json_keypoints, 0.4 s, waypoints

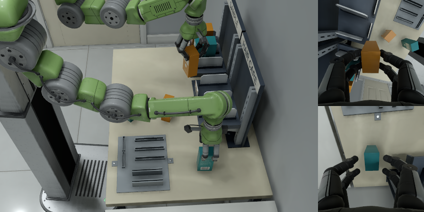R 624 -204 135, 0 0 -100, -8 100 0, 58, tips 18 -37 146, 18 37 147, -18 37 146, -18 -37 147. L 550 106 313, 1 1 -100, -92 -39 -1, 34, tips 18 24 146, 18 -26 147, -18 -26 146, -18 25 146. Base. Camera 501 -847 1158, -5 63 -78, 100 7 -1
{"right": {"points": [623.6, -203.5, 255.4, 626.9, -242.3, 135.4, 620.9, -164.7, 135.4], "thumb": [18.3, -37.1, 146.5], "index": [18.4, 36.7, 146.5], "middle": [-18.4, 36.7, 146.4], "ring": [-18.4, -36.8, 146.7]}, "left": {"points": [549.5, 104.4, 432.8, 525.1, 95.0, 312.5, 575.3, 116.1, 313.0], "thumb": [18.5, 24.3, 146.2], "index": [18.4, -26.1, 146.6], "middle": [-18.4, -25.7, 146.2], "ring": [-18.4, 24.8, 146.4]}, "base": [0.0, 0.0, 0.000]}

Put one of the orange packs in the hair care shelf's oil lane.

{"right": {"points": [623.5, -203.8, 255.5, 627.0, -242.8, 135.5, 621.1, -165.0, 135.4], "thumb": [18.3, -37.2, 146.4], "index": [18.4, 37.1, 146.5], "middle": [-18.4, 36.5, 147.1], "ring": [-18.4, -37.5, 146.8]}, "left": {"points": [624.0, 59.7, 445.5, 605.5, 55.6, 325.3, 645.3, 63.6, 325.8], "thumb": [18.5, 15.8, 143.5], "index": [18.4, -12.3, 142.7], "middle": [-18.4, -12.6, 142.4], "ring": [-18.4, 11.3, 141.9]}, "base": [-0.3, -0.2, 0.000]}
